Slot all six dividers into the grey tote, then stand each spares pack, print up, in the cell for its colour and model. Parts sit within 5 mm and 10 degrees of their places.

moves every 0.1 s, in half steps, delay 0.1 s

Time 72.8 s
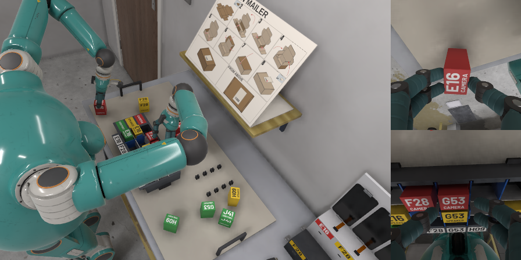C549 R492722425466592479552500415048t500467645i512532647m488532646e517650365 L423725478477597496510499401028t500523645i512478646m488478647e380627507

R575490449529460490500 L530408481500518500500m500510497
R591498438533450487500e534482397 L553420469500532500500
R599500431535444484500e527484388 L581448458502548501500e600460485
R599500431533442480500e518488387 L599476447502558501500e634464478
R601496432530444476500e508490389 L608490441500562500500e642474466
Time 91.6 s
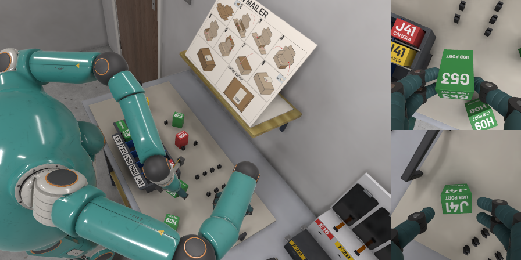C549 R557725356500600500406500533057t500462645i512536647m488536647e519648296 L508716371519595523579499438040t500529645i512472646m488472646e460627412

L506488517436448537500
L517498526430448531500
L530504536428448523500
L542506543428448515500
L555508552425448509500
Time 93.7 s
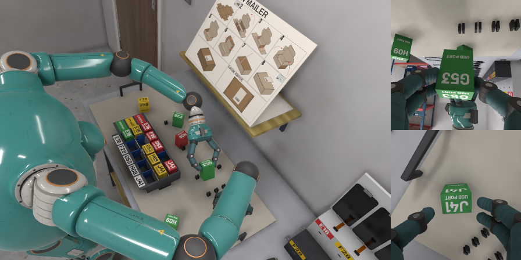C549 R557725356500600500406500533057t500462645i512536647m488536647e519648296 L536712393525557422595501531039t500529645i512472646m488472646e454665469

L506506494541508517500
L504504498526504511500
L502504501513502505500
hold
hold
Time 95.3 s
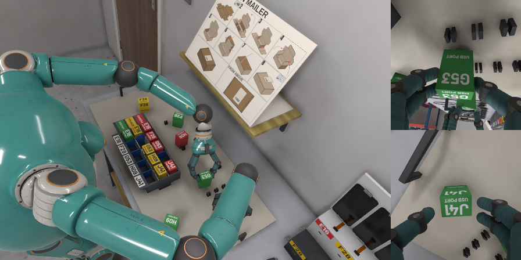C549 R556726356500600500406500533057t500462645i512536647m488536647e519649295 L536730392511580442596506526039t500529645i512472646m488472646e462663451

R501520498t500505500i500495500m500495500 Lt500497500i500503500m500502500
R500514500t500505500i500495500m500495500 Lt500501500i500499500m500499500
Rt500505500i500495500m500495500 L500498500t500502500i500498500m500498500
Rt500505500i500494500m500495500 L500494500t500503500i500497500m500497500
Rt500505500i500494500m500495500 L500482500500502500500t500504500i500496500m500496500
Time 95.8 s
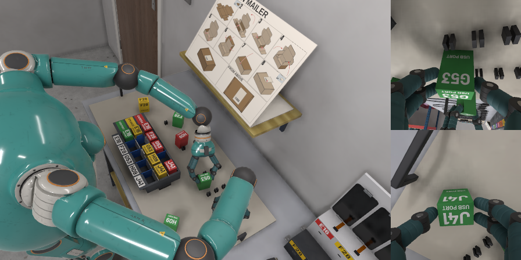C549 R556731355500600499406500533046t500468645i512531647m488531647e519651295 L536732392512580442596505527043t500531646i512470647m488471646e462665451

Rt500499500i500498500m500495500 L497466498501504498500t500504500i500496500m500496500
Rt500505499i500497499m500497499 L477444496505512491500
R500498500t500510497i500493498m500494498 L450428494512526484500t500503500i500496500m500496500
R500486500t500515496i500490497m500491497 L417440495519546472500t500503500e479414567
R500468500 L394466495526564464500
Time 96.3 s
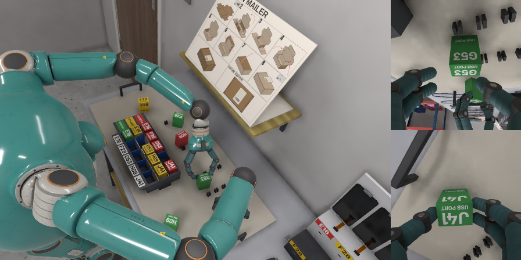C549 R556730355500600500406500533041t500470645i512528647m488528647e519651295 L531721392511582444599498517052t500536646i512466647m488466646e460655458

R496438502i500490498m500490498 L388486501529578464500
R491412504498502499500 L395494508529586464500
R471406513500508500500 L411498521530590465500
R445420526500516500500 L429500532529592466500
R418448540499524502500e498470503 L450500545528592472500
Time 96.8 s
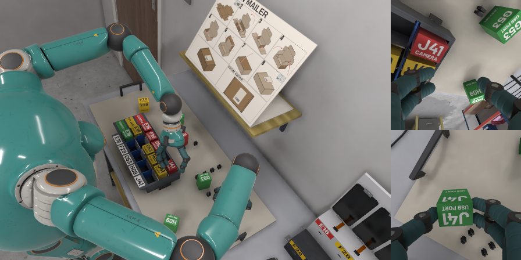C549 R555715356500600499406501534040t500471645i512527647m488527646e517644293 L506716393508590458584471454056t500538646i512464647m488464646e453638471

R399474549499530502500 L467500555528594477500e487484518
R388492555499532502500 L488500567528596480500
R385498557500532500500 L505502578526596483500
R386498558500534500500 L526508590524596487500
R387502556501534503500 L542518602524598491500
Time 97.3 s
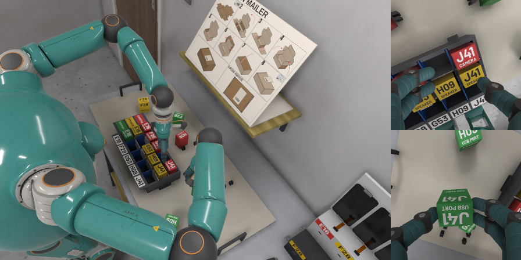C549 R527706370501600499418501558040t500471645i512527647m488527646e519640297 L497717410504598480500480402057t500538646i512464647m488464646e449635477

R387506556501534503500e522504569 L556528605524594495500
R386512555501534503500e523506583 L563532601520586498500
R392520552500532500500e520512591 L555526579514564499500
R402528547499530502500 L537520555509542501500
R429522537502522501500 L521504527505522499500
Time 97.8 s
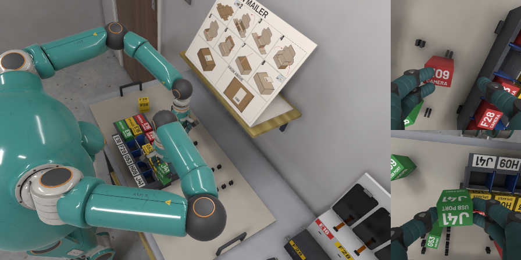C549 R497708385501600499439501580040t500471645i512527647m488527646e525642317 L511724436499600497430497429057t500538646i512464647m488464646e451643476

R454518522502514501500 L505504508
R479508508
R493502503
hold
hold
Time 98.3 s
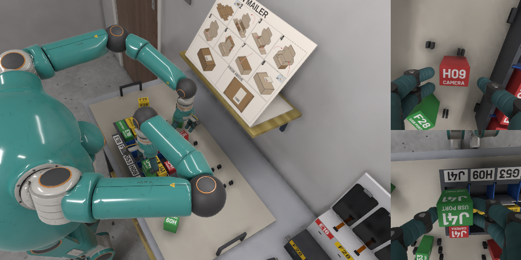C549 R486712391500600499449501586040t500471645i512527647m488527646e526645329 L514724440500600499423499436057t500538646i512464647m488464646e451644475

R503504502501502503500 L502506501
R504506505 L503512502501500498500
R504506505502502501500 L503516502
R502506504 L502516501t500496500i500504500m500504500
R501520503500502500500 L499512502t500495500i500505500m500505500
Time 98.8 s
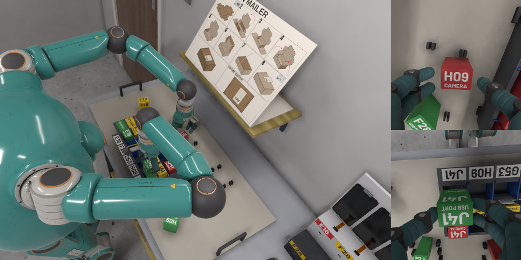C549 R487713392499600500450499587040t500471645i512527647m488527646e526646329 L514727440501600500423500436057t500538646i512464647m488464646e451645475

R501536503 L500508500t500495500i500505500
R502546501 L500504500t500495500i500505500m500505500
R500550500 Lt500495500i500505500m500505500
R500548500 Lt500495500i500505500
R500542500 Lt500499500i500505500m500501500
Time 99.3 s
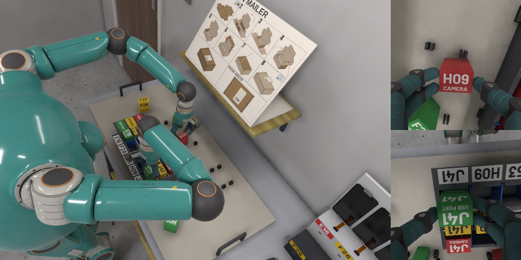C549 R487722392499600500451500587040t500471645i512527647m488527646e526652330 L514728440500600500423500436044t500531646i512470647m488470646e452646475

R500530500 Lt500497499i500502499m500502499
R500518500t500510498i500492498m500493498 L500498500t500491498i500505499m500506499
Rt500503499i500497499m500498499 L500486500t500486496i500509497m500509498
Rt500499500i500501500m500501500 L500466500t500486496i500510497m500510498
Rt500498500i500502500m500502500 L499434497498496499500i500511497m500511498
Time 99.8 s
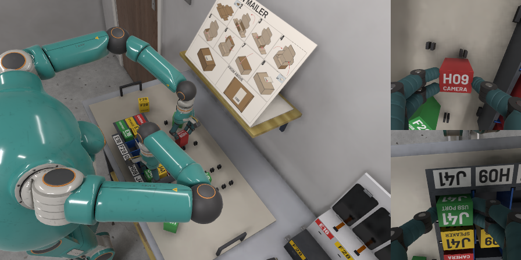C549 R487730392499600500451500587041t500470645i512528647m488528646e526657330 L514726441501600500423500436040t500529645i512472646m488472646e451646475

R500494500t500497500i500503500m500503500 L495410492498490499500
R501482498t500496500i500504500m500504500 L489408479500472500500e491438499
R502468492500504500500t500496500i500505500m500505500e502474489 L479420464499450502500e493438491
R514462473501514503500t500498500e500466461 L470450449499428502500
R526458453501526505500t500503500i500499500m500498500 L464474439500412500500
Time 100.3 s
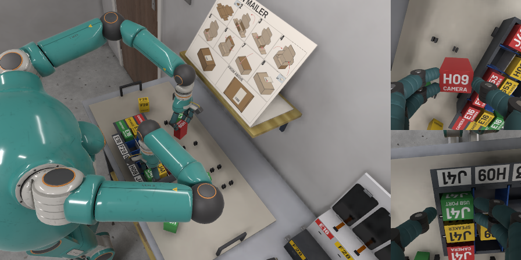C549 R487725391499600500453499588051t500465645i512533647m488533646e526654329 L511705435501600499444500417039t500529645i512472646m488472646e449633476

R540476426499540509500i500496500m500496500 L459500432499402502500
R552492405499552509500i500497500m500497500 L459510432500400500500
R558504395498558511500t500504500i500497500m500497500 L462520435500404500500
R559508393498558511500t500501500i500499500m500499500 L467526443500414500500e512482468
R555514400497556510500m500500501 L475524460499436502500e511486474
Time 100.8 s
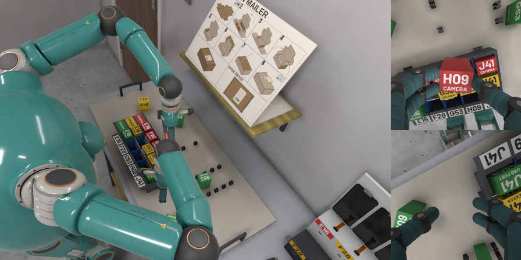C549 R500721368491600502494497600044t500469645i512530647m488530646e520646299 L500707418501600500527499404039t500529645i512472646m488472646e450625470

R549518410495550509500t500499500i500501500m500501500 L485516475499460502500
R537518434496536507500 L493510489499482502500
R526508460498522503500
R511504481499510502500 L500500500498500499500
hold
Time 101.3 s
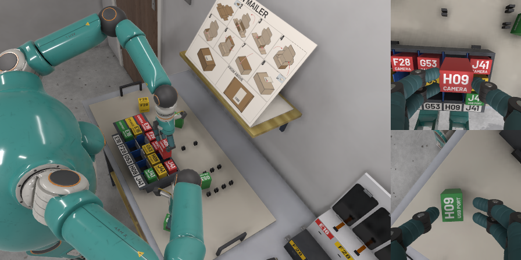C549 R509724350486599503528501596045t500469645i512531647m488531647e508641279 L497710413500600499550499413039t500529645i512472646m488472646e452623466

hold
hold
R497506498500498500500 L497504501502498504500
R496512495500496500500 L497512501502498508500
R498518496 L497528501
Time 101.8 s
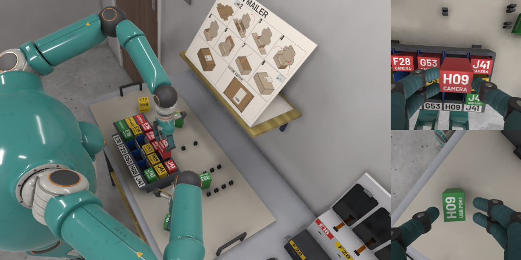C549 R509725349486599503528501596045t500469645i512531647m488531647e507641278 L497710413499600500551500414039t500529645i512472646m488472646e452623466

R498518499t500504500i500496500m500496500 L499542502
R500516500i500495500m500495500 L500550500
R500510500t500505500i500495500m500495500 L500552500
Rt500504500i500495500m500495500 L500542500
Rt500504500i500495500m500495500 L500530500t500490498i500508499m500508499
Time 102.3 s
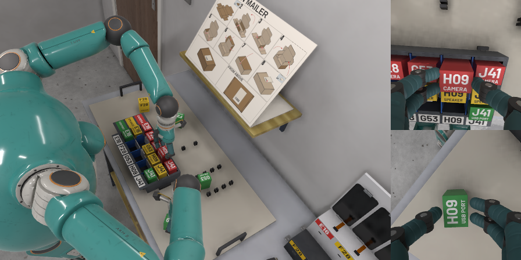C549 R509729349486599503527501596036t500473645i512526647m488526647e508642279 L496722413497600500551501414039t500529645i512472646m488472646e455630465

R500500500t500504500i500495500m500495500 Lt500497500i500503500m500503500
Rt500501500i500495500m500495500 Lt500501500i500499500m500499500
Rt500502499i500498499m500499499 Lt500502500i500498500m500498500
R500498500t500507498i500495498m500496498 L500498500t500503500i500497500m500497500
R500486500t500513496i500492497m500492497 L501486503500496500500t500504500i500496500m500496500
R500466500t500514496i500491497m500491498 L502474508501490498500t500501500i500500499m500500499
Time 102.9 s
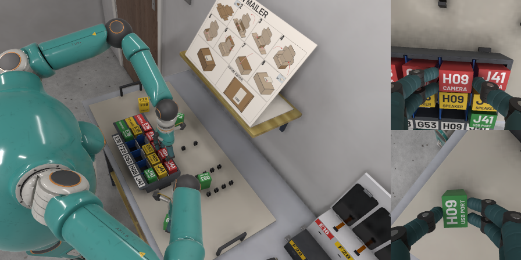C549 R509729349486599503527501596030t500475645i512522647m488522646e508642279 L497724413497600499551501414044t500531645i512469647m488469647e456632465

R499434502500498500500i500490497m500491498 L503474523499474497500i500501500m500501500
R496410507500492500500 L507484539499454495500
R488408521500472500500m500490497e500466512 L512492558498432492500
R477422538499452502500e523484532 L514498571496416491500
R469450556497432501500e546502563 L515500576495410492500e469482537
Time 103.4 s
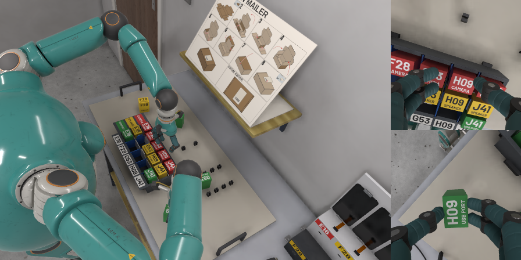C549 R508713350486599503522500597028t500477645i512522646m488522646e506636278 L498720419500600499571499430046t500532645i512469647m488469647e451627470

R463478569499416502500 L515502576492408493500e471484534
R460492574500408500500 L517496577492408490500
R458500575500406500500 L512502577491408492500
R459500576500406500500 L513498575488408493500
R459500576502406501500e533516617 L513500575485408494500
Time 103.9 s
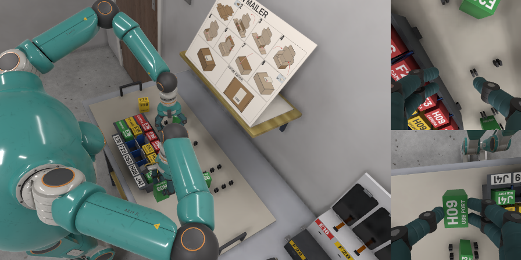C549 R498704368488599491445501584028t500477645i512522646m488522646e520639301 L502720441511599496598490515046t500532645i512469647m488469647e443624480

R458500575502406501500e523510618 L515504576484408493500
R456500574500406500500e513510619 L515508576484410493500
R456508574500406500500e503516616 L511516572481416496500
R459510573502406501500e496516609 L512516563482426494500
R462522568502412501500e490520599 L507518546488444497500
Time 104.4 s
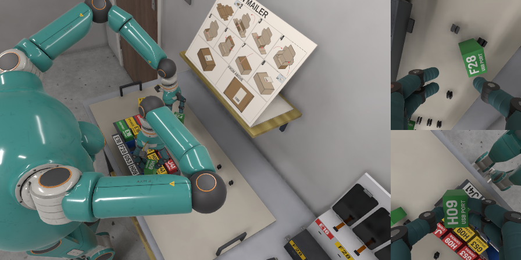C549 R487704389499599485401500511028t500477645i512522646m488522646e525643333 L507721461520598493554495584045t500532645i512469647m488469647e435624487

R464528560502422501500e487522585 L505512526491466499500
R474520543502442501500 L506500513497484498500
R485516526500464500500
R493508512500482500500 L498502499
hold
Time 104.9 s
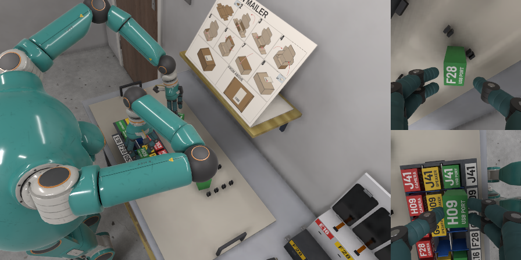C549 R479710402506599487413499451028t500477645i512522646m488522646e522648353 L508724469524597493527500596045t500532645i512469647m488469647e434626490

hold
hold
R502506501 L504506498
R504512505 L508514495
R502528504 L508522495
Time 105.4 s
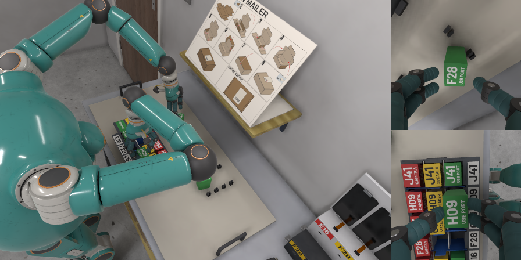C549 R479711403507599487414499449028t500477645i512522646m488522646e522648353 L508724468524597493527500596045t500532645i512469647m488469647e434626489

R501540503 L504524498t500496500i500504500m500505500
R500550500 L500520500t500495500i500505500
R500550500 L499512502t500495500i500505500m500505500
R500540500 Lt500495500i500505500m500505500
R499528502t500509497i500493498m500493498 L500502500t500495500i500505500m500505500
